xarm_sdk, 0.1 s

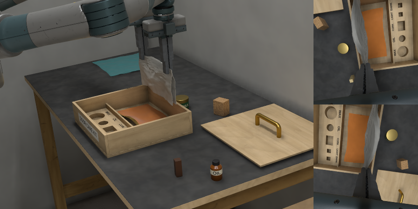R 601 -351 211, 0 0 -100, 100 0 0, 3. L 601 -160 212, 0 0 -100, -100 0 0, 2. Base. Camera -73 -1770 741, 37 85 -38, 90 -43 -9
right.set_servo_cartesian([601.2, -350.8, 211.4, 180.0, 0.1, 89.7])
right.set_gripper_position(17)
left.set_servo_cartesian([601.3, -160.3, 211.7, -180.0, -0.1, -89.9])
left.set_gripper_position(17)
base.move(0.0, 0.0, 0.0)

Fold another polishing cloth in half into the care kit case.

right.set_servo_cartesian([605.6, -351.2, 186.0, 179.9, 0.0, 89.6])
right.set_gripper_position(0)
left.set_servo_cartesian([605.8, -160.8, 186.5, -180.0, -0.1, -89.9])
left.set_gripper_position(0)
base.move(0.1, -0.1, 0.0)
